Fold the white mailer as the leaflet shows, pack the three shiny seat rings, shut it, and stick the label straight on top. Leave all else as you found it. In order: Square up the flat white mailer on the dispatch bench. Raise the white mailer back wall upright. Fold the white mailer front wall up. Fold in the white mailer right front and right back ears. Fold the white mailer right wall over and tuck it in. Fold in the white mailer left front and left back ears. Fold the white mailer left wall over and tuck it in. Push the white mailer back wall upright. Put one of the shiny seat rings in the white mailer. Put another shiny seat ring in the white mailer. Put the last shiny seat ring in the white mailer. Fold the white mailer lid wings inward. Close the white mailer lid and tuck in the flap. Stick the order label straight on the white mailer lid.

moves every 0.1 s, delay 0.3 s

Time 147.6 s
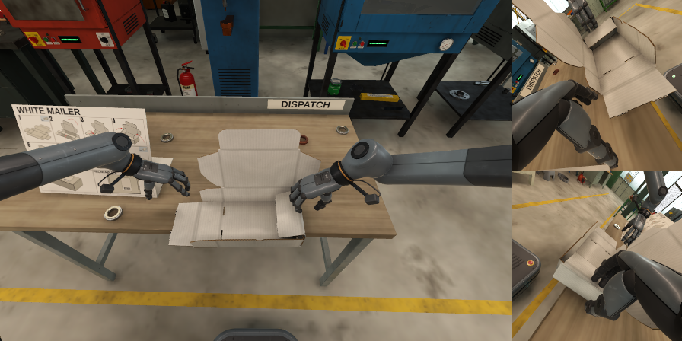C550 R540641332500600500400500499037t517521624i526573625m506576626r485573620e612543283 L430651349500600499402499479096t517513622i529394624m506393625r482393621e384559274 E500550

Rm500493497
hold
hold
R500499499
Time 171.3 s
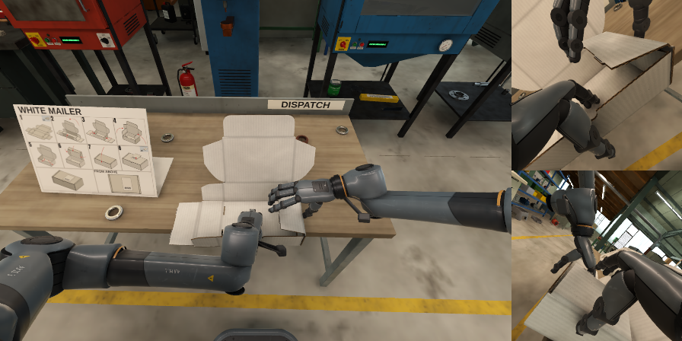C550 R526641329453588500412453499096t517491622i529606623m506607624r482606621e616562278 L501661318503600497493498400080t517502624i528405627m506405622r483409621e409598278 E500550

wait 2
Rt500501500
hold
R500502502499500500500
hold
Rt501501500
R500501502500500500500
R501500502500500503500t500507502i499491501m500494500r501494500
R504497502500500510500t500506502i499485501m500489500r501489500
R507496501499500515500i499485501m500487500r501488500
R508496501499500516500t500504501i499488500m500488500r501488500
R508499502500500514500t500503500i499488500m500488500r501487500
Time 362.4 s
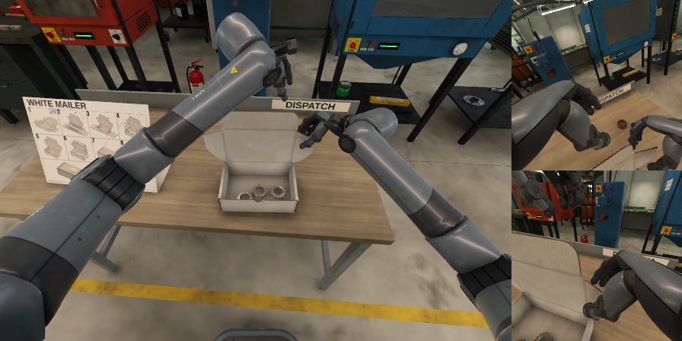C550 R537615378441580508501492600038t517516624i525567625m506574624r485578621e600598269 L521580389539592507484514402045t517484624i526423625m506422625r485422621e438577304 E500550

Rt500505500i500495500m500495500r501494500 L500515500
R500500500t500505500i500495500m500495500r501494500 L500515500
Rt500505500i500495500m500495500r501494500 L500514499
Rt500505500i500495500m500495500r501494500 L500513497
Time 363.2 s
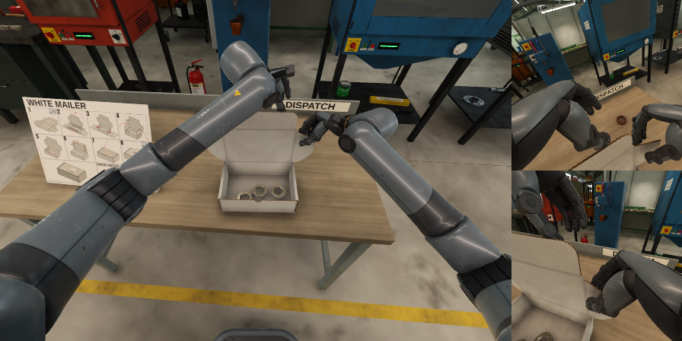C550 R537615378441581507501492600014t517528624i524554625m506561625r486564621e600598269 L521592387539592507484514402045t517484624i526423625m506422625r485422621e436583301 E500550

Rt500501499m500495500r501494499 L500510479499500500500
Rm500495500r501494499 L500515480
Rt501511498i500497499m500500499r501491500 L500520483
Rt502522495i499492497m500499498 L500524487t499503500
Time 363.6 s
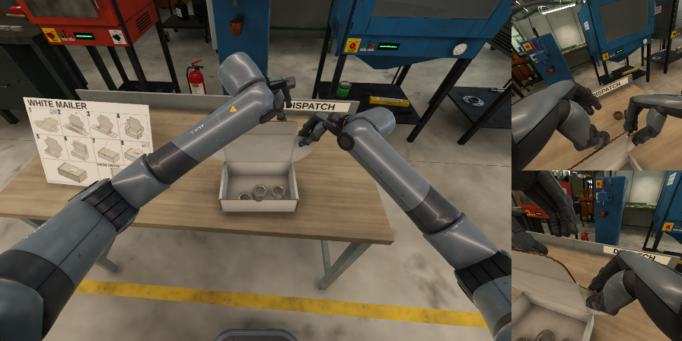C550 R537617379441581505501495600010t517527625i524551625m506556625r487557621e600598271 L521593379539592508484515402043t517482624i526423625m506422625r485422621e433587299 E500550

Rt503532490i499487494m500497497r500496499 L500526492
Rt505538486i499486493m500494497r501493497 L500528496t498505500i500501500m500502500r500501500
R501497502501501500500i499491495 L500529501t497508501
R501494501502501500500i500495497r501490496 L500530504t497504501i500503500m500503500r500504500
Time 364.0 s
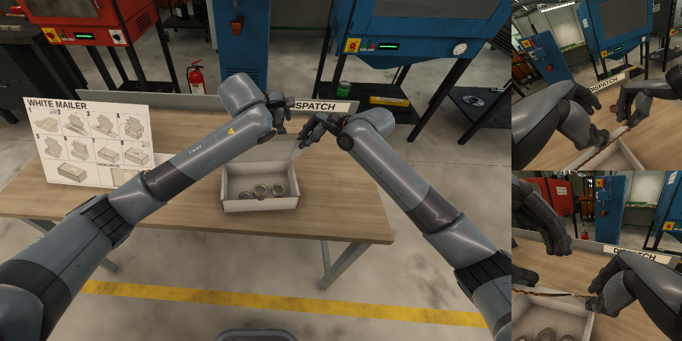C550 R537617379441581504501495600006t515526625i523544622m506553623r487553623e600598270 L521601372539592507484514402039t518477623i526423625m506422625r485422621e430593293 E500550

R501492500503501501500t507533488m500499500r501489495 L500529507t497507501i500502500r500505500
R501491501i500496498r501488495 L500528508t498502501i500504500m500502500r501506500
R501490502501501501500r501487494 L501524508t498495499i499509499m500505499r500505500
Rm500498499 L500519506t499492498i499510498m500506498r500504500
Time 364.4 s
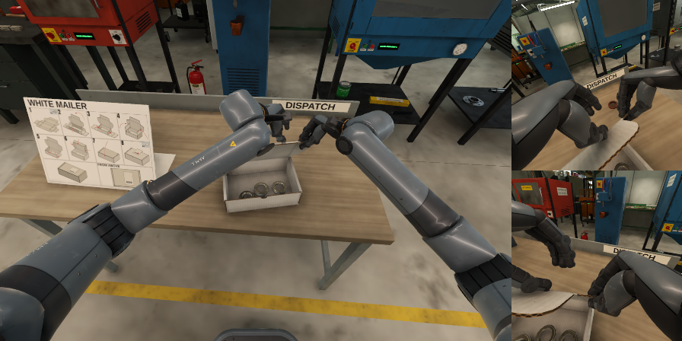C550 R537618378442581506501493600000t513529624i523540620m506549622r487557624e600599270 L521608374540592507484514402029t520470622i526424625m506425625r485425621e430596291 E500550

Rt509532488 L500515504t500485495i499514497m500509498r500504500
Ri500495497r501488495 L500511503t500492498m500508499r500505500
L500508503t501492497i499508498m500506499
Ri499494496 L500506502t501493497i499507498m500506499r500505500
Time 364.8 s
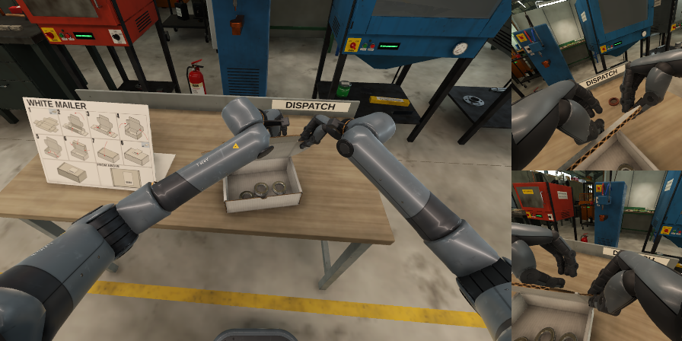C550 R537617378442581508501491600000t513530624i523541621m506550622r487556623e600599268 L520615377539592506484513402010t519459619i525434623m506430623r485431621e432596291 E500550

Lt500496499i500506499r500505500
Lt499504503i500502501m500501501
Rt509530488 Lt499510505i500498502m500498502r500503500
Lt499513505i500497501m500498502r500503500
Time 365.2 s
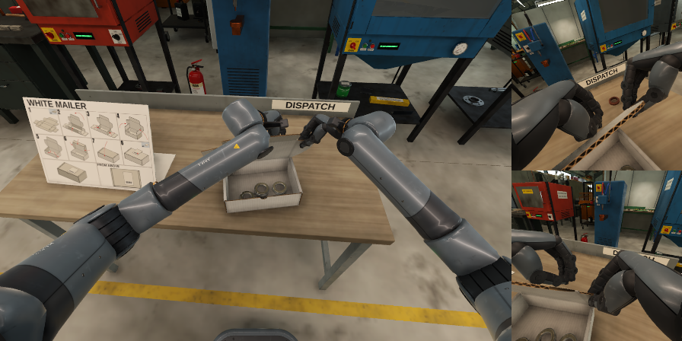C550 R537617378441581508501492600000t513531624i523542621m506550622r487556623e600599268 L520617378539592506484513402000t519451617i525441622m506439622r486437621e432596291 E500550

Lt500505502i500501500m500501501r500503500
Rm500497498 Lt501491497i499508498m500505499r500503500
Lt502480491i499513495m500508497
Li499512496r500502500
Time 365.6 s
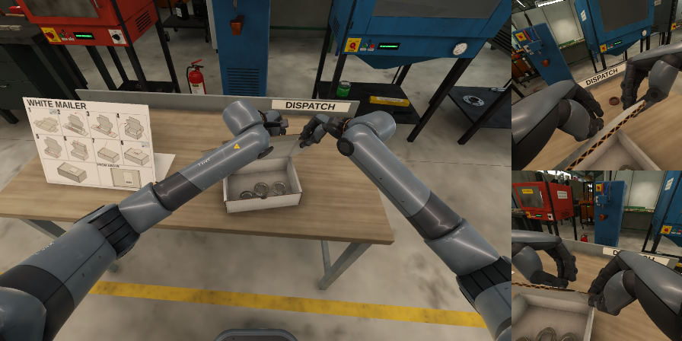C550 R537617378441581508501492600000t514531624i523542620m506550622r487556623e600599268 L520617378539592506484513402004t518459621i525439624m506438624r486440621e432596291 E500550

R500494501i499492497 Lt502489495i499509497m500504499r500502500
Lt501499499i500504499m500501501
Ri499492496 Lt500506502i500501500m500499501r500502500
Lt500510503i500498501m500498501
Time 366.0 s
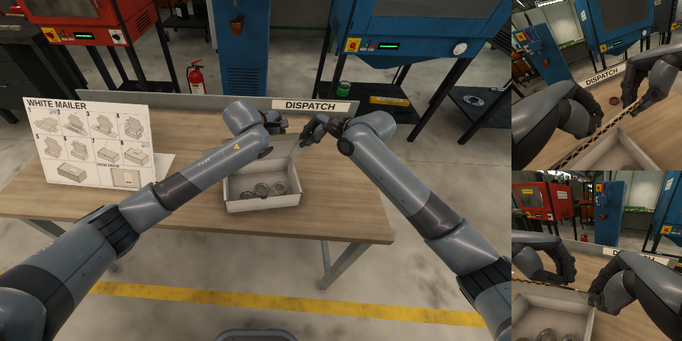C550 R537617378441581508501492600000t514531624i523542621m506549622r487555623e600599268 L520617378539592506484513402000t517451619i524443623m506444622r487444621e432596291 E500550

Lm500498501
hold
Lt501494497i500505498m500502499
Lt502483493i499512496m500506498
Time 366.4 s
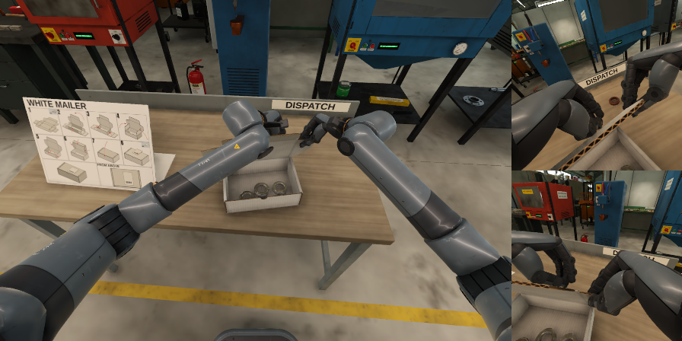C550 R537617378441581508501492600000t514531624i523541621m506549622r487555623e600599268 L520617378539592506484513402000t517456621i525442624m506442623r487445621e432596291 E500550

Lt503480491i499513495m500507497
Lt502488495i499509497m500504499
Lt501496498i500505498m500501499r500501500
Lt500505502i500501500m500499501
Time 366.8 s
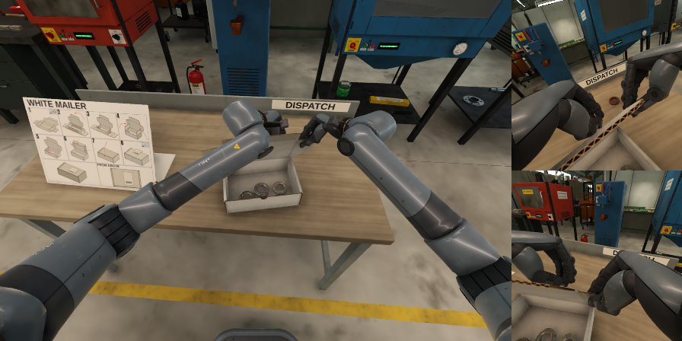C550 R537617378441581508501491600000t514531624i523542621m506549621r487555623e600599268 L520617378539592506484513402000t517451619i524444624m506445623r487445621e432596291 E500550

Lt500509503i500498501m500498501
hold
hold
Lt501494497i500506498m500503499
Rt510530489m500498499r501490496 Lt502483492i499512495m500506497
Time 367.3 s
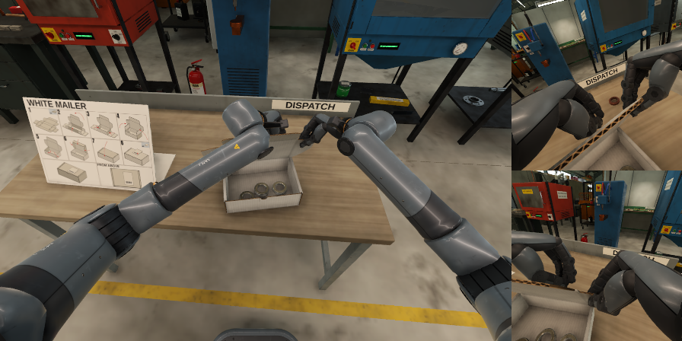C550 R537617378441581508501492600000t514531624i523542621m506549621r487555623e600599268 L520617378539592506484513402000t517456621i525442625m506443624r487446621e432596291 E500550

Lt503480490i499513494m500507497
Lt502487494i499510496m500504498
Lt502496498i500505498m500501499
Lt501504501i500501500m500499501
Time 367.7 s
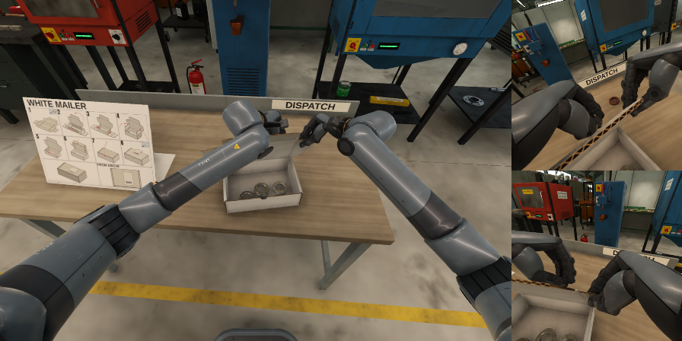C550 R537617378441581508501491600000t514531624i523542621m506549622r487555623e600599268 L520617378539592506484513402000t517452619i524444624m506445623r487446621e432596291 E500550

Lt500509502i500497501m500498501r500501500
Lm500498501
hold
Lt500499500i500503499m500501500
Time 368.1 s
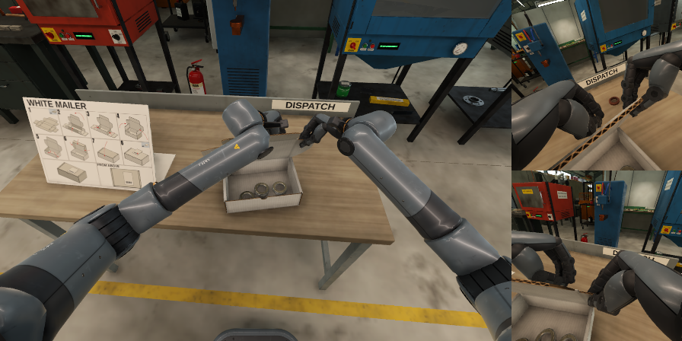C550 R537617378441581508501492600000t514531624i523542621m506549622r487555623e600599268 L520617378539592506484513402000t517453620i524443624m506444624r487446621e432596291 E500550

L500503499t502488495i499509496m500504498
Lt503480491i499514494m500507497
hold
Rt509530488i499491495 Lt502492497i499507498m500503499
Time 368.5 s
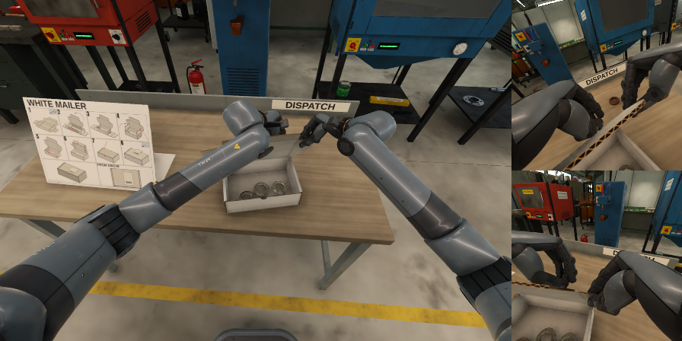C550 R537617378441581508501491600000t514531624i523542621m506549622r487555623e600599268 L520617378539592506484513402000t517455620i524443624m506443624r487447621e432596291 E500550

Lt501501500i500503500m500501500
Lt500509502i500498501m500498501
hold
Lt500507502
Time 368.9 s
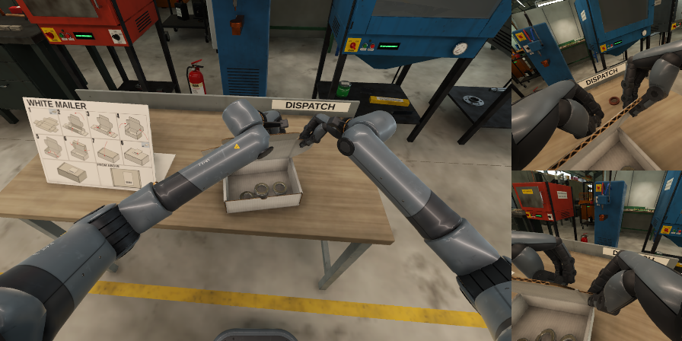C550 R537617378441581508501492600000t514531624i523542621m506549622r487554623e600599268 L520617378539592506484513402000t516451619i524443624m506445623r487447621e432596291 E500550

Lt501500500i500503499m500501499
Lt502489496i499509497m500504498
Lt503480490i499514494m500507496
Lm500506498
Lt502491496i499507497m500503499
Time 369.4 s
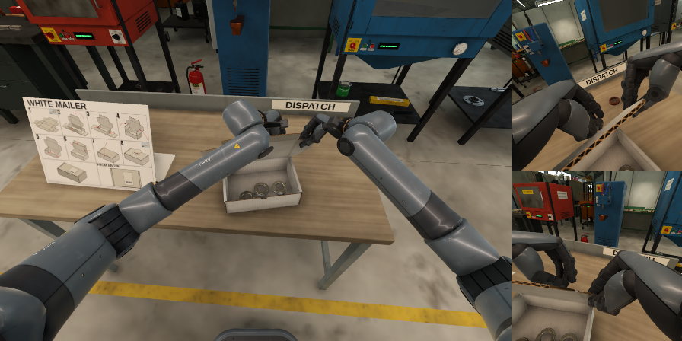C550 R537617378441581508501491600000t514531624i523542621m506549622r487555623e600599268 L520617378539592506484513402000t517456620i524443624m506444624r487447621e432596291 E500550

Lt501500500i500502499m500501500
Lt500508503i500498501m500498501
Lt500509502i500498501
hold
Lt500505501
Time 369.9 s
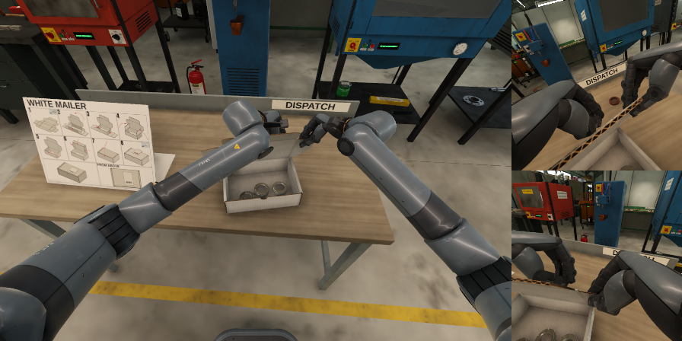C550 R537617378441581508501492600000t514531624i523542621m506549622r487555623e600599268 L520617378539592506484513402000t517452619i524443624m506445623r487447621e432596291 E500550

Lt501493498i499506498m500502499
Lt502483493i499512495m500505497
Lt503480491i499514494m500506497
Lt502487494i499510496
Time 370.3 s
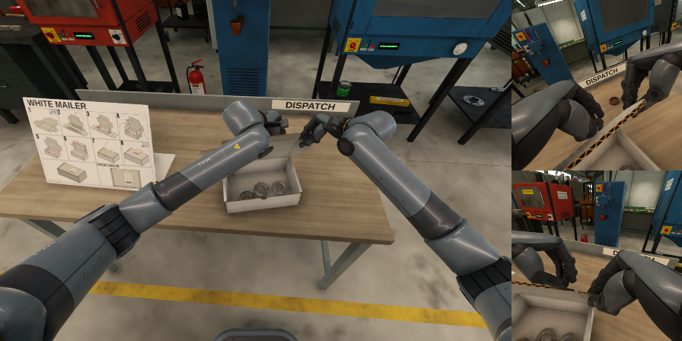C550 R537617378441581508501491600000t514531624i523542621m506549622r487555623e600599268 L520617379539592506484513402000t517457621i525442625m506444624r487447621e432596291 E500550

Lt501496498i500505498m500502500
Lt500504501i500501500m500499501
Lt500508502i500498501m500498501
Lt500512502i500495501m500495500r500495500
Lt499519503i501489501m500490501r499487500
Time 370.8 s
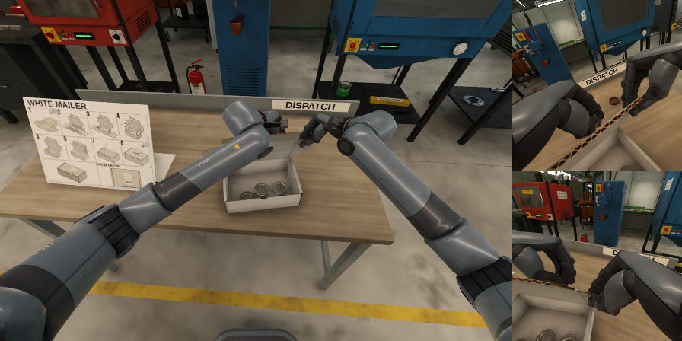C550 R537617378441581508501492600000t514531624i523542621m506549622r487554623e600599268 L520617378539592506484513402000t516451619i524444624m506445623r487447621e432596291 E500550

Lt499522502i501487500m500488500r498483500
Lt499520502i501490500m500490500r499488500
Lt500517501m500494500r499493500
Rt510531488 Lt499515501i500499500
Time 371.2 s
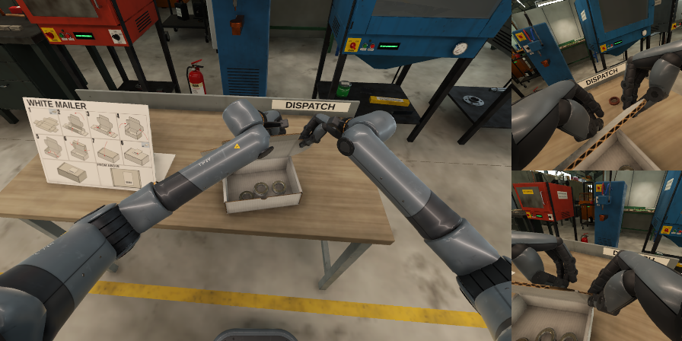C550 R537616378441581508501491600000t514530624i523541621m506549622r487555623e600599268 L520617379539592506484513402004t517460621i525439625m506440624r487443621e432596291 E500550

Lt499514502
Lt499514502
Ri499491495 Li500501500
hold
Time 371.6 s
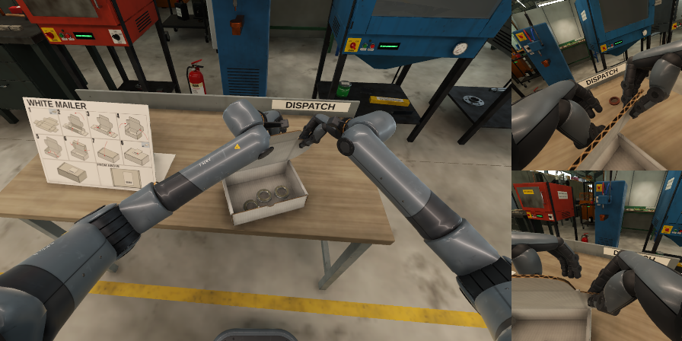C550 R536617378441580507501492600000t514530624i523541621m506549622r487555623e600599268 L520617379539592506484513402026t518472622i526429625m506430624r485430621e433596291 E500550

hold
L501501497t499507501
L501499494
L501497491e495501498
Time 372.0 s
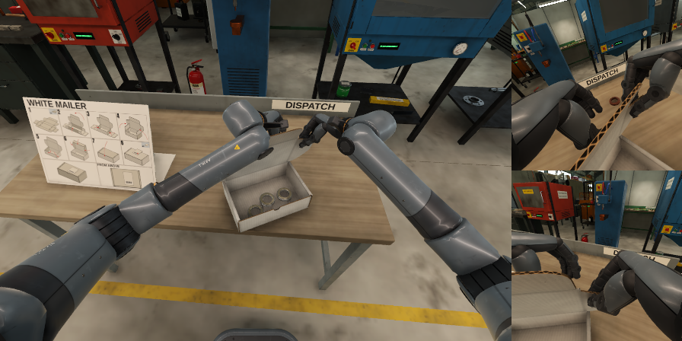C550 R537616378441581507501492600000t515530624i523541621m506549622r487554623e600599268 L520617379539592506484513402032t517478624i526430625m506430625r485429621e432596291 E500550

L501494490t500507500e494500499
L501492490
L501489490t501506500
L501486490
